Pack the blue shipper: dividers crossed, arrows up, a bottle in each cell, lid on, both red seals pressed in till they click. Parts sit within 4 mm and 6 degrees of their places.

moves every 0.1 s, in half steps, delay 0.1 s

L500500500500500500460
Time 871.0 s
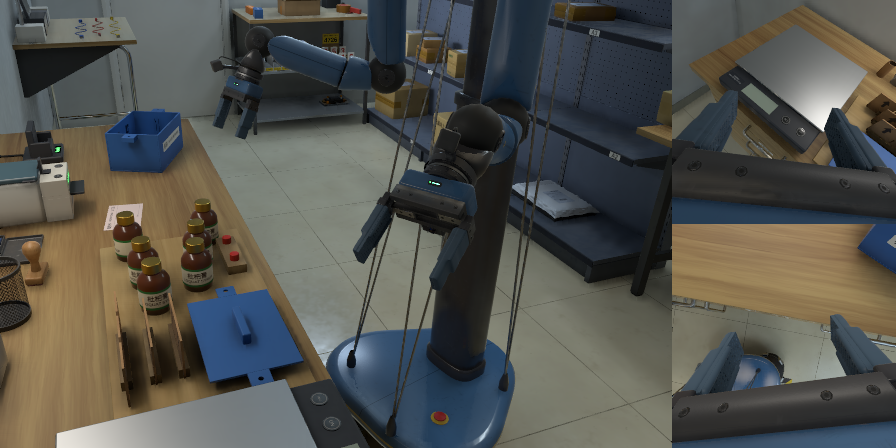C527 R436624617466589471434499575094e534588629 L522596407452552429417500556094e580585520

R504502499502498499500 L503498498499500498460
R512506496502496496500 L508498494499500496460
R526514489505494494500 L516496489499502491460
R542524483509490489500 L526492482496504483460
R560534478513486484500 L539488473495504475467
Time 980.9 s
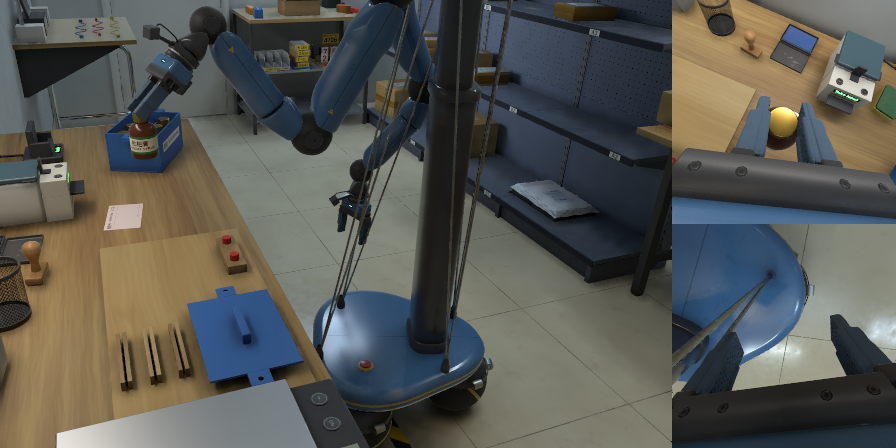C527 R519739696490599497435496575094e569613699 L401593552439568459444500583031e490612584

L462508638500526500500
L462510638502526499500
L462512638500526500500
L462512638500526500500
L464514637501524502500
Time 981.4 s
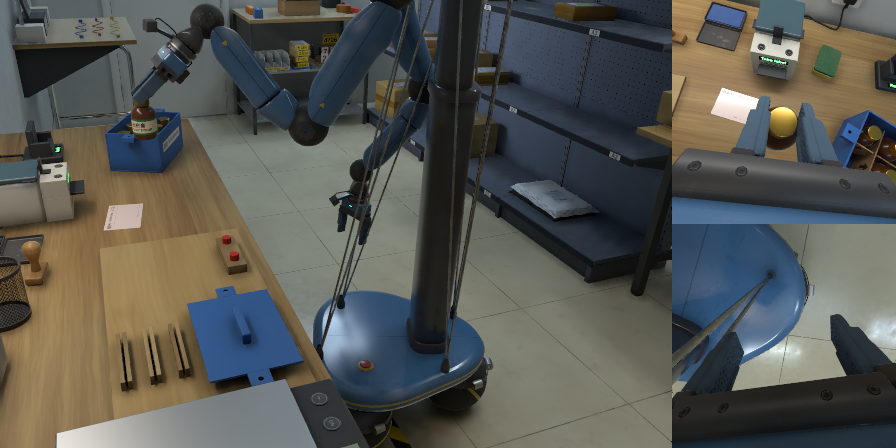C527 R519739696490599497435496575094e569613699 L391596590432568474465500594031e488611597

L465514636501524502500
L468514625500524500500
L472512607500520500500
L480508580501514502500
L488506552500510500500
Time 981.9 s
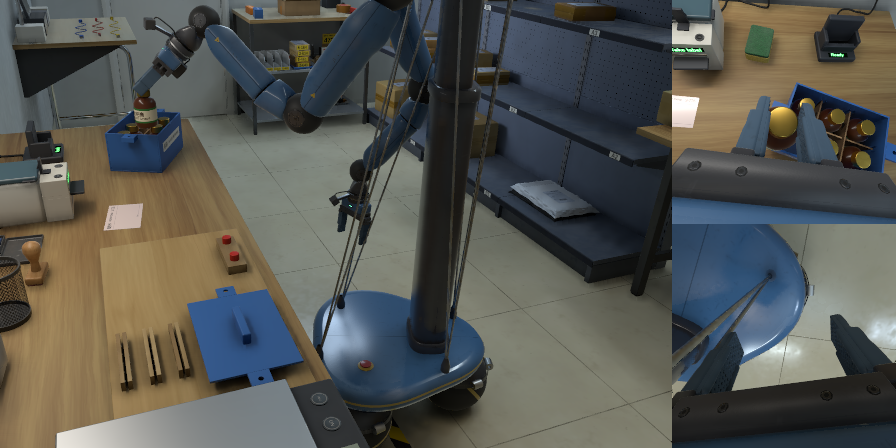C527 R519739696490599496435496575094e569613699 L381600624428568489486500599031e484607608

L492502530500506500500
L496500515500504500500
hold
L500498500
hold
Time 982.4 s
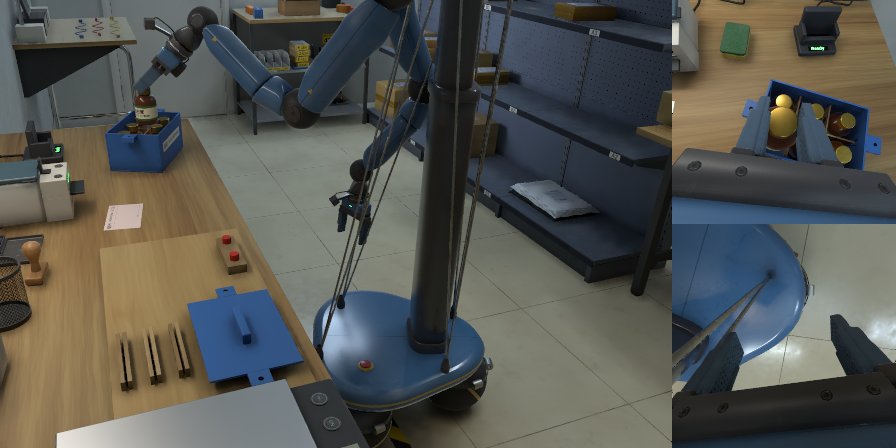C527 R519739696490599496435496575094e569613699 L379601632428569493491500600031e483606611

hold
L502510499501500502500
L502526499
L502538499
L500542500
L500556500
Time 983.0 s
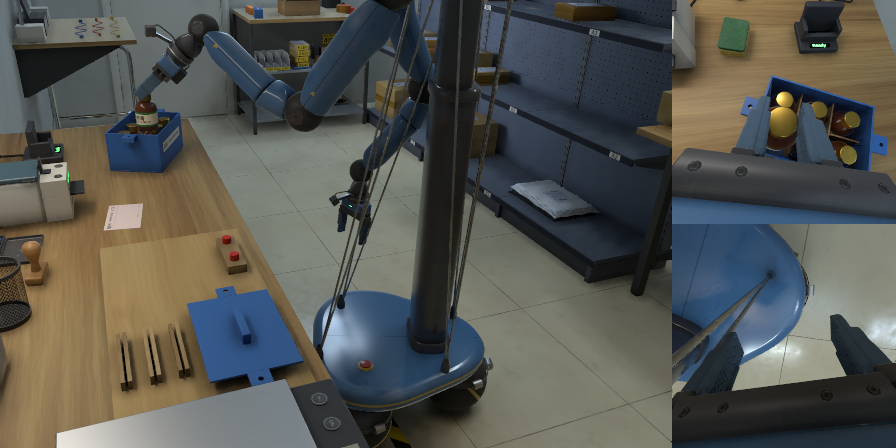C527 R519739696490599496435496575094e569613699 L379606632427568494491500600031e485607610

L503568501
L503574501
L503574501
L502558499
L500538500
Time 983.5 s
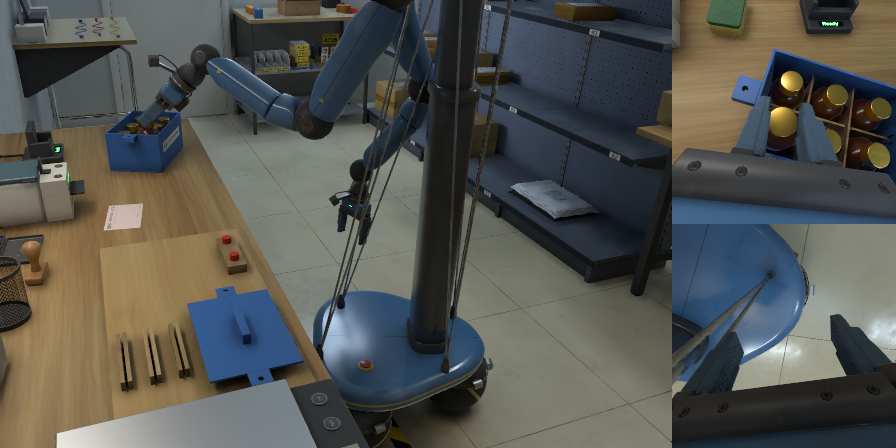C527 R519739696490599496435496575094e569613699 L379625632427568494491500600031e491612607

L500524500
L503516501500500500510
L503506501500500500505
hold
hold
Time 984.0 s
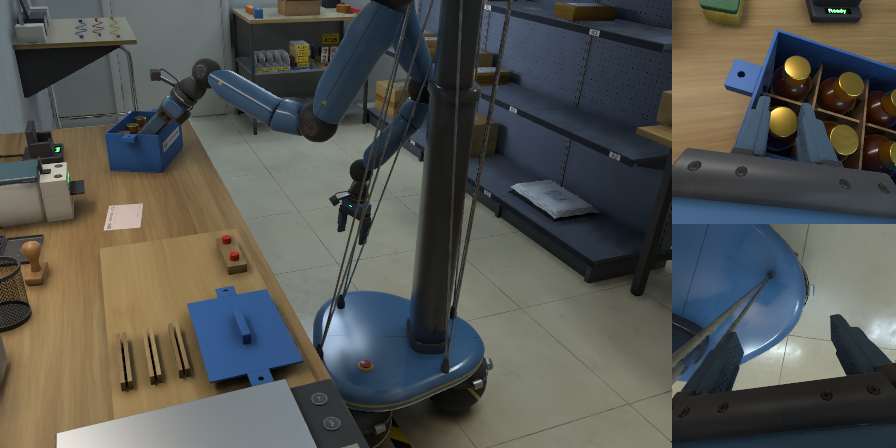C527 R519739696490599496435496575094e569613699 L379632632427568494491500600031e493612606

hold
hold
hold
hold
L500486500
L500470500
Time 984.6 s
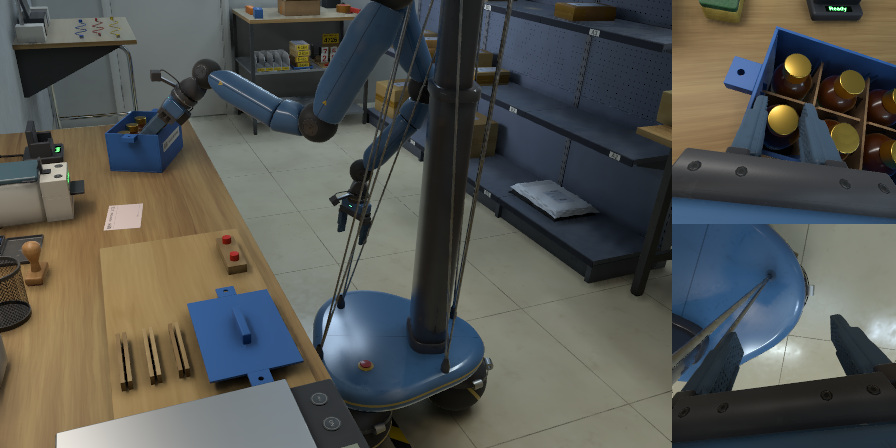C527 R519739696490599496435496575094e569613699 L379632632427568494491500600036e493613606

L500450500
L500438500
L500444500
L499462498
L499482498
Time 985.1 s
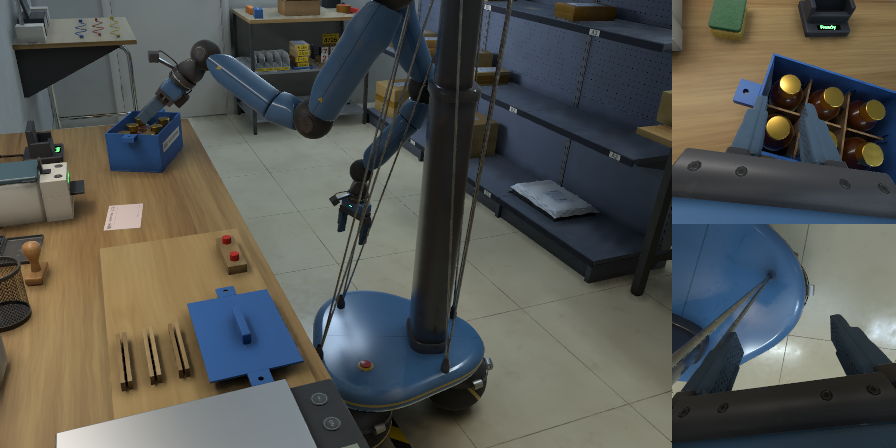C527 R519739696490599496435496575094e569613699 L379619632427568494491500600036e490611608

hold
hold
hold
B499502500
B497506500
B494511500
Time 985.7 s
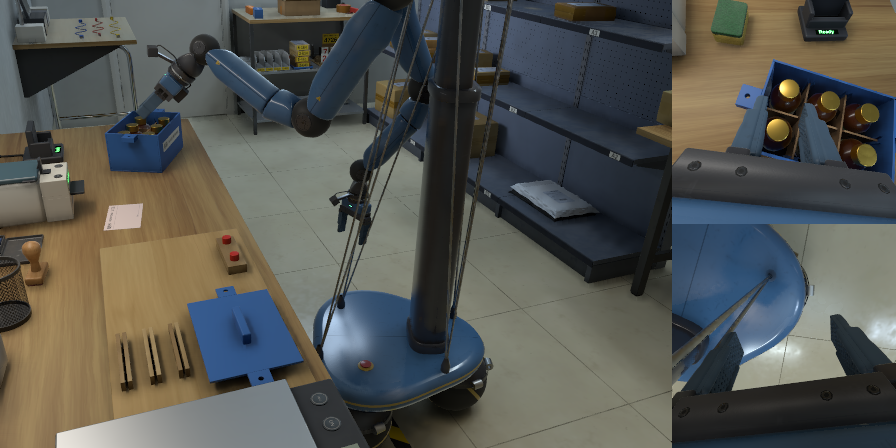C527 R519739696490599496435496575094e569613699 L379617632427568494491500600036e489610608

B492515500
B490519500
B488523500
B486527500
B485530500
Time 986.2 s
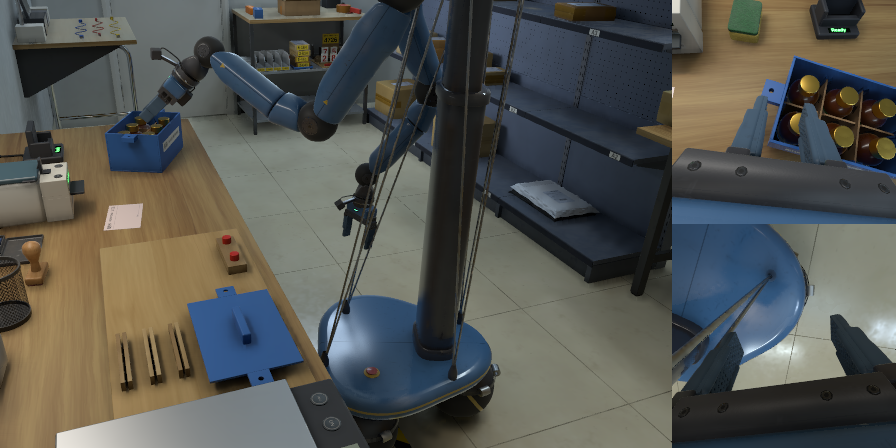C527 R524739687490599496435496575094e574613690 L384617623427568494491500600036e494610599

B483533500
B481536500
L502498499 B480540500
B479542500
B477544500
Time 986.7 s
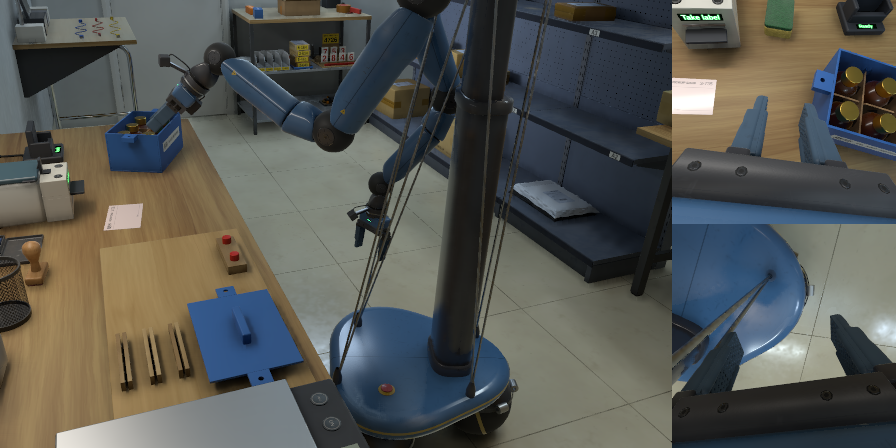C527 R534739669490599496435496575094e584613671 L394617605427568494491500600036e504610580

B476546500
B476548500
B475549500
B475549500
B475549500
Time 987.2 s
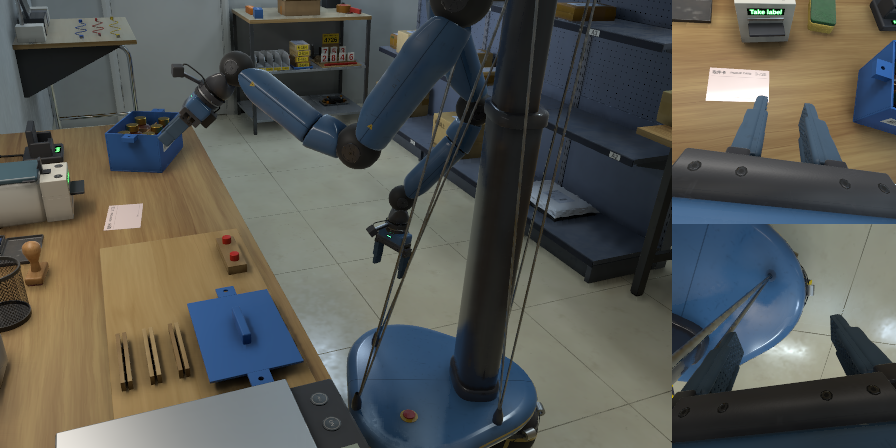C527 R548739643490599496435496575094e598613646 L407617579427568494491500600036e518610555

B475550500
B474550500
B475549500
B475547501
B476546501
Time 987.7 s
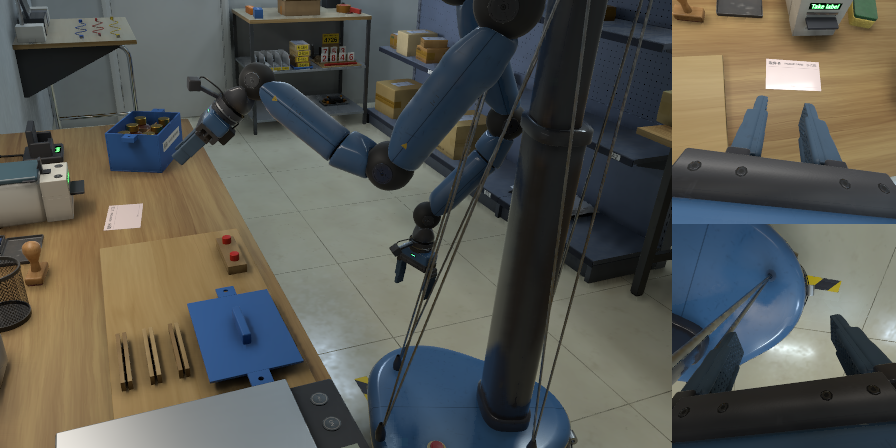C527 R562739616490599497435496575094e612613618 L422617552427568494491500600036e532610528

B477544500
B479542499
B480540500
B481537500
B482534500
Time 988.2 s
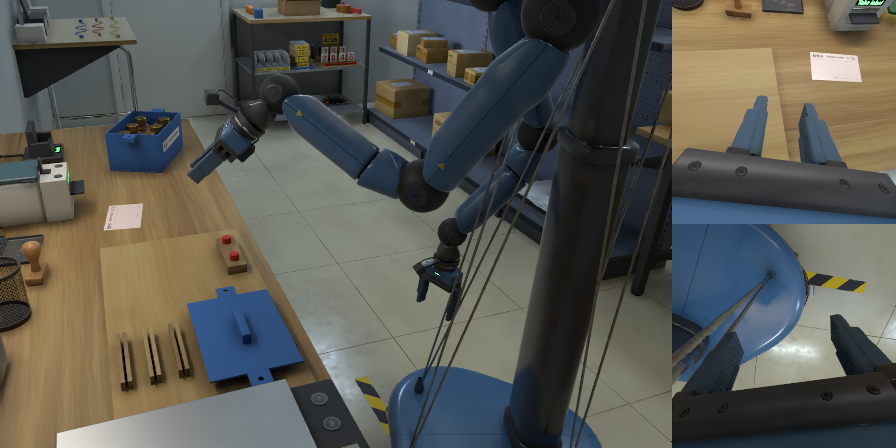C527 R575739592490599497434496575094e625613595 L435617528427568494491500600036e545610504

B484531500
B486527500
B488523500
B490519500
B493516500
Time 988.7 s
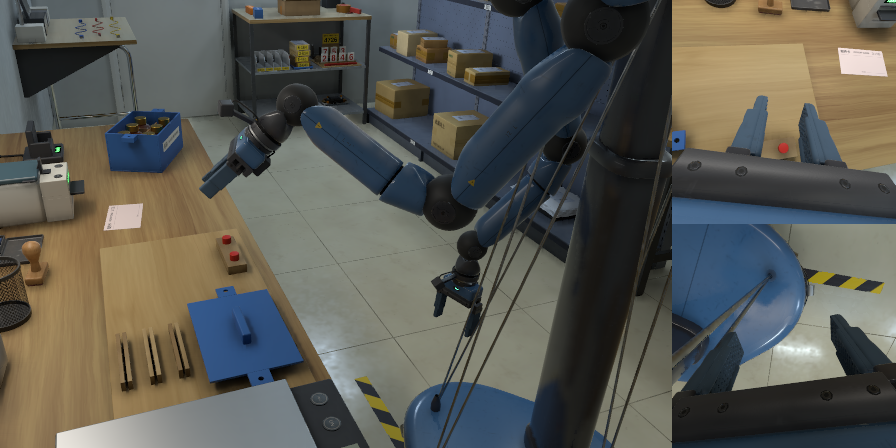C527 R584739576490599497434496575094e634613579 L444617512427568494491500600036e554610488

B495511500
B497507500
hold
hold
hold
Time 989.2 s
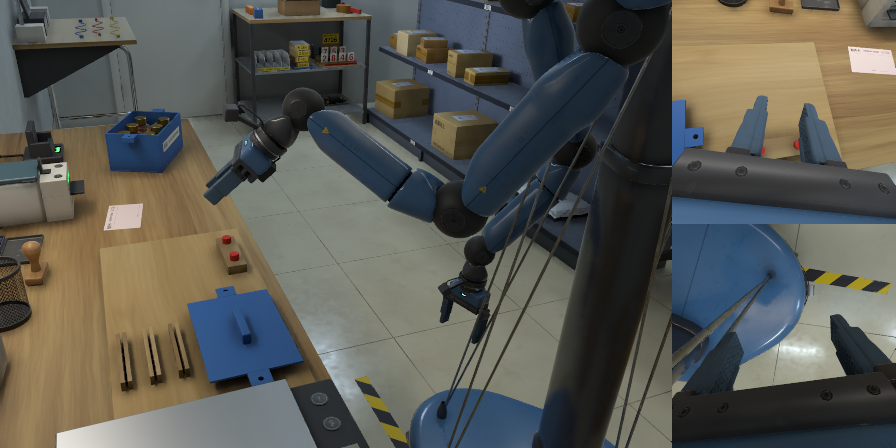C527 R586739570490599497434496575094e636613573 L446617506427568494491500600036e556610482

L506498488500498500540
L517496471499496503540
L533494446499492503540
L547494424499488503540
L557494404501486504540
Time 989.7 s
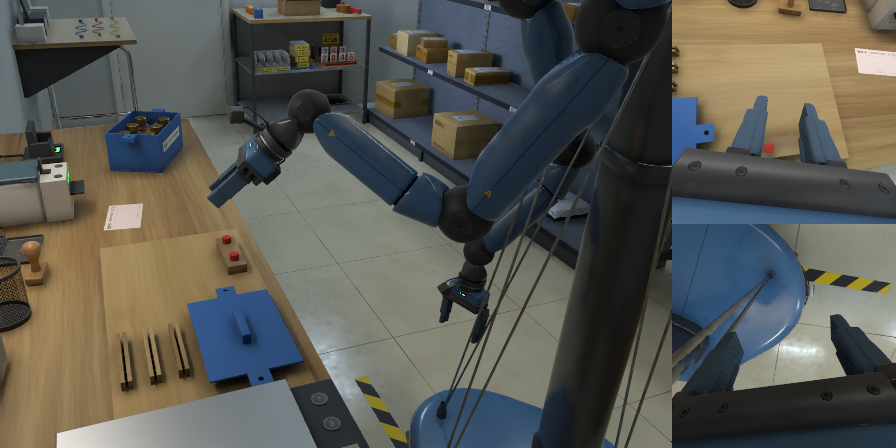C527 R586739571490599496434496575094e636613573 L450616500427567491488500599040e560612480

L566498391499484503540
L569502386499484503500
L569508386498482501500
L564512392498484501500
L556516405498486501500
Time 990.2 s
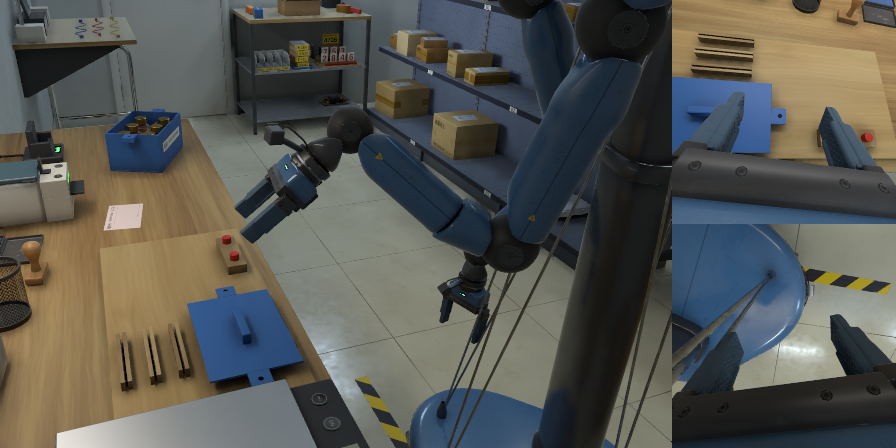C527 R586739571490599496434496575094e636613573 L468616471427565480474499596088e578620469

L541524425498488501500
L523532445498490501500
L500552461
L485570471500496500500
L483560483500498500500
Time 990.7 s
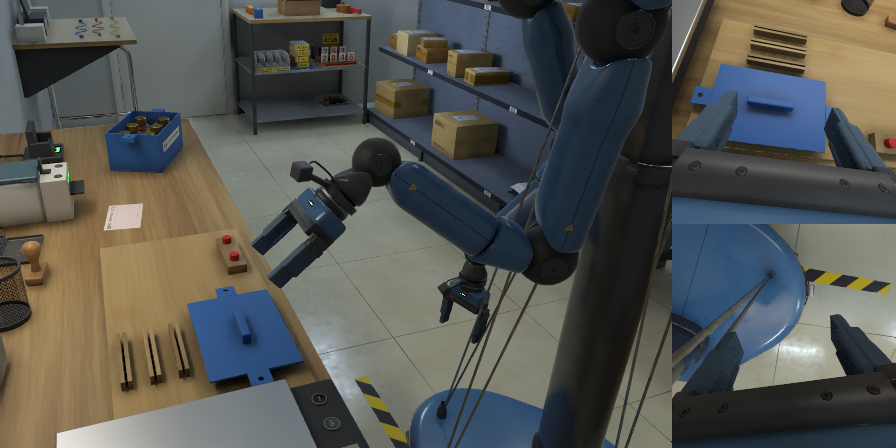C527 R586739571490599496434496575094e636613573 L477625453428564473465500594094e590622465

L487538492
L493518497
hold
hold
hold
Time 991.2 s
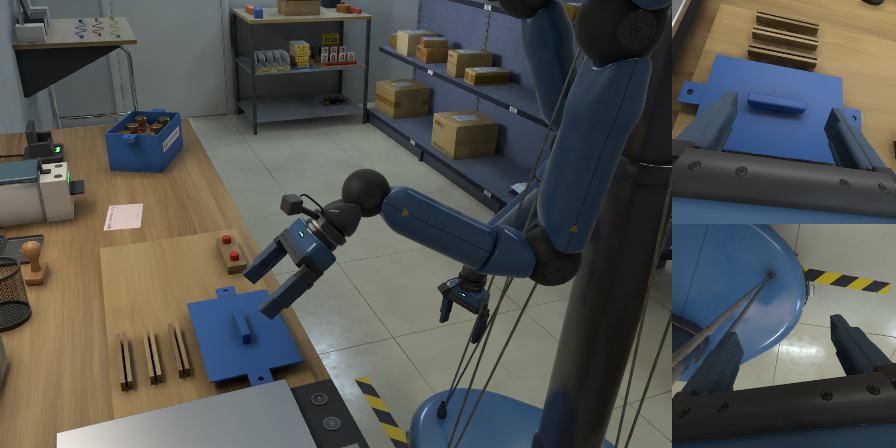C527 R586739571490599496434496575094e636613573 L474634450428564473464500593094e591622465

L495508496
L490518490
L483526485
L475532486
L475532488
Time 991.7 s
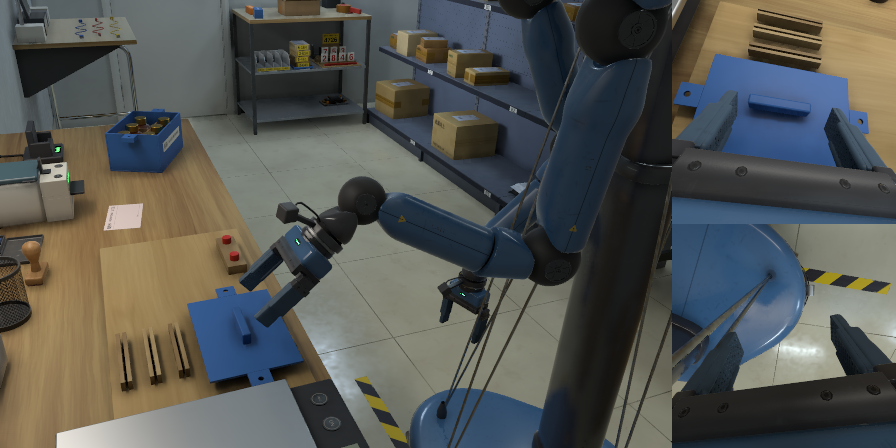C527 R586739571490599496434496575094e636613573 L471638448428564473464500593094e590622465

L476528490
L483520493
L489510495
L496504498
hold
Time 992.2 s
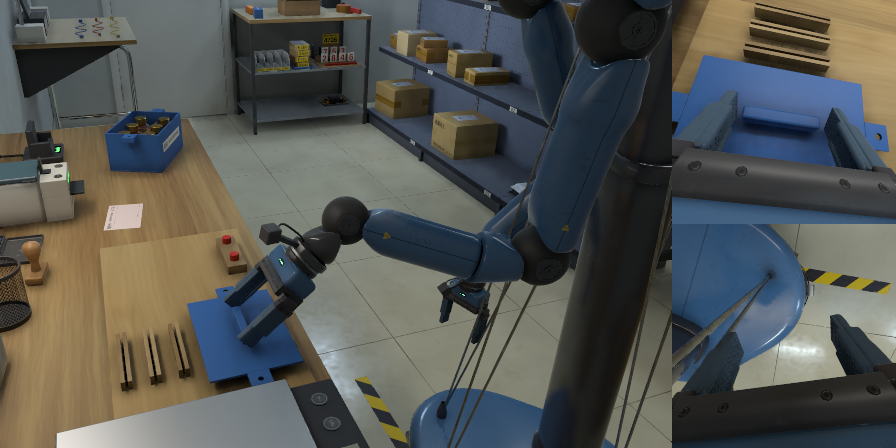C527 R586739571490599496434496575094e636613573 L466645446428564473464500593094e586622465

L500500500
L500500500500500500466
hold
hold
hold
hold
